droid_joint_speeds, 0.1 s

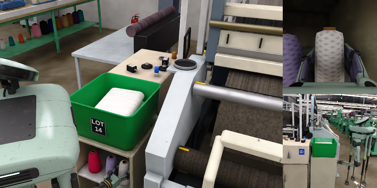R joints 112 -21 -17 99 -78 38 -111, 373 -470 523, 52 -85 3, -86 -52 0, 73. Torso joints 549. Camera -788 -176 1730, 82 -28 -49, -32 -95 0

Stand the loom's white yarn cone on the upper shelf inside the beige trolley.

[0.02, 0.03, -0.01, -0.11, 0.10, 0.02, -0.12, 0.24, 0.000]
